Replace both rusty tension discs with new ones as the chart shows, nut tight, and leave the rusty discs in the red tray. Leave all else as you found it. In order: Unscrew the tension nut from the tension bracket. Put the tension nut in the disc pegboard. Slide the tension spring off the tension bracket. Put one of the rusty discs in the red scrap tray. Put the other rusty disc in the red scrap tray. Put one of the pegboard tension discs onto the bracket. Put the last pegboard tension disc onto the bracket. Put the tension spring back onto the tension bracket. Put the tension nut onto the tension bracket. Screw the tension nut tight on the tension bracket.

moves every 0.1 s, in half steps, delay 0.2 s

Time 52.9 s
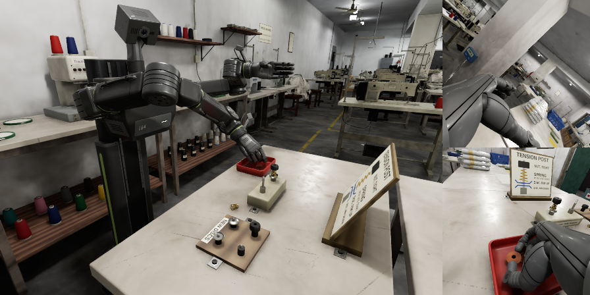C521 R540584442550585514531497405010t514523591i515554592m505537555r492534550l482534545e462514411 L555503463545500411411502455081t513510603i518411604m503410605r489410602l476412586e522527561

hold
R497500500
hold
hold
R497498500500502500500t500501499i500497499
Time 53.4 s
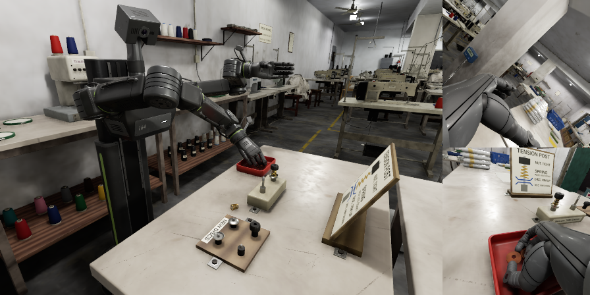C521 R540586442550585514531497405010t514523591i515554592m505537555r492534550l482534545e463516411 L555503463545500411411502455081t513510603i518411604m503410605r489410602l476412586e522527561

Rt499500500i500499500
R497498500499504498500t500499500i500501500
Rt500498500i500502500
R497500500500504497500t500497500i500503500
R497498500t499493500i499508500m500499503r500500502l500500501e502508499
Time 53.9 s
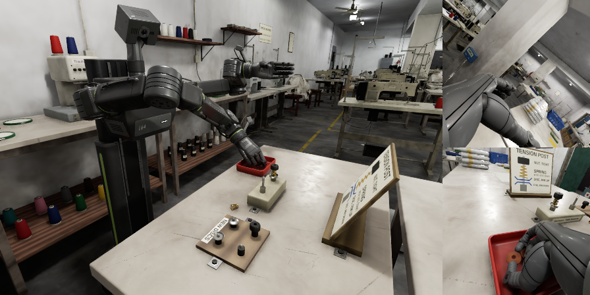C521 R540586442551585513530497405011t514522591i515554592m505537555r492534550l482534545e463516412 L555503463545500411411502455081t513510603i518411604m503410605r489410602l476412586e522527561

R493490498t499496500i499507499m500499504r500500504l500500502e499508493
R486480496500502500500i499505499m500500505l500500503e494494490
R475466487500504500500m500500504r500500503l500500501e485472486
R465452478500506500500m500500503l500500501e478452484
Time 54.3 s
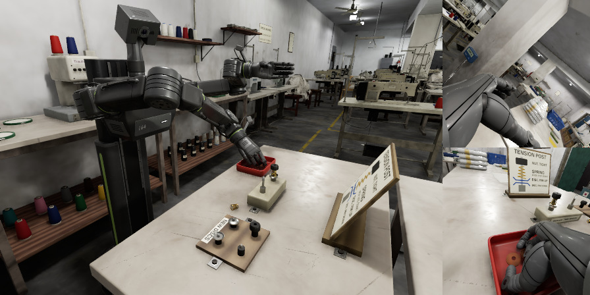C521 R540585442552585513529497404020t513517591i514561592m505536558r492534553l482534546e463517411 L555503463545500411411502455081t513510603i518411604m503410605r489410602l476412586e522527561

R452442454500510497500r500500501l500500501e463428479
R440440427500514497500l500499503e450426464
R433448404500520497500r500500501e439438447
R433458389500522497500e432452440
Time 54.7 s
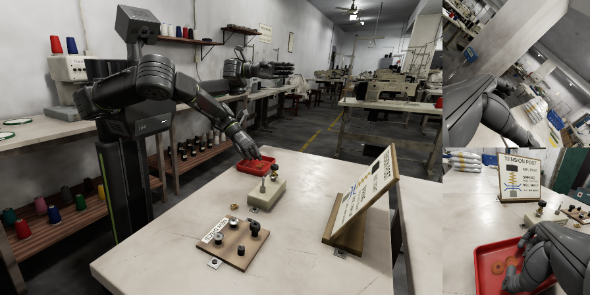C521 R534578437553584510525496403020t513517591i514562592m505536562r492534555l482534548e459510408 L555503464545499411411502455081t513510603i518411604m503410605r489410602l476412586e522527561

R437468380500524497500e433452450
R438476376500526497500e433460452
R441482374499528496500e434474451
R443490372499528496500e434490448
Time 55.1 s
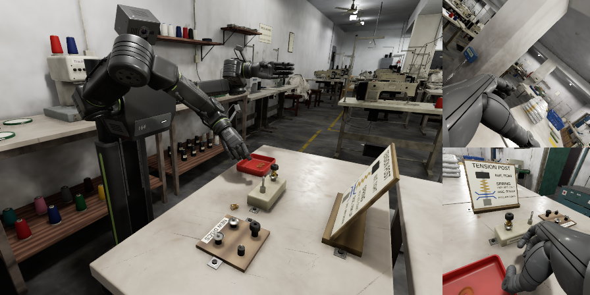C521 R524571418555583504513496401020t513517591i514562592m505536562r492534555l482533550e448500399 L555503463545500411411502455081t513510603i518411604m503410605r489410602l476412586e522527561

R446496370499528496500e437500449
R450502369499528496500
R453506369499528496500e440522446
R456512369500526497500e443530449
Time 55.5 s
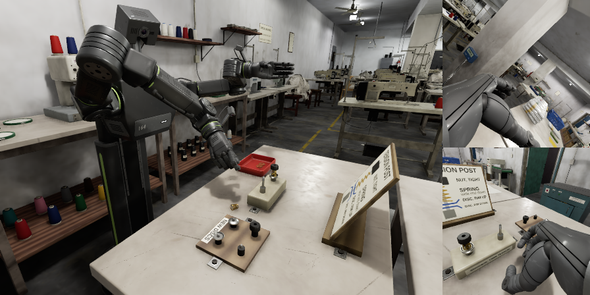C521 R515569397558582495497496400020t513517591i514562592m505536562r492534555l482533550e437496391 L555503463545500411411502455081t513510603i518411604m503410605r489410602l476412586e522528561

R460518368500524497500
R467526370499522496500
R479534384497520497500
R492542402499516498500e491558471
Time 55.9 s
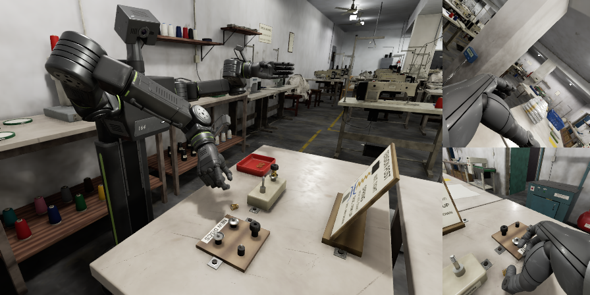C521 R508571374558581487482497402020t513517591i514562592m505536562r492534555l482533550e426500382 L555503463545500411411502455081t513510603i518411604m503410605r489410602l476412586e522528561

R507546431499512498500
R516544457
R519536479499504498500
R516524491e521530500
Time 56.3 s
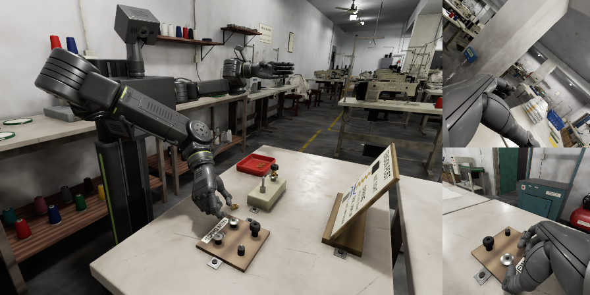C521 R507579358557580481473497404020t513517591i514562592m505536562r492534555l482533550e423508377 L555503463545500411411502455081t513510603i518411604m503410605r489410602l476412586e522527561

R509512498e511524498
Re504512499
hold
hold
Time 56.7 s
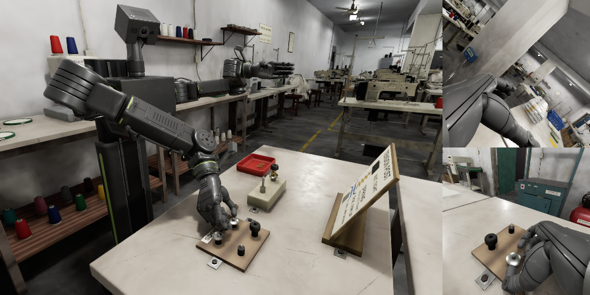C521 R510583356557580480472496404020t513517591i514562592m505536562r492534555l482533550e426513377 L555503463545500411411502455081t513510603i518411604m503410605r489410602l476412586e522527561

hold
hold
hold
R500500503
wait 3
R498498501t501503500i501497500
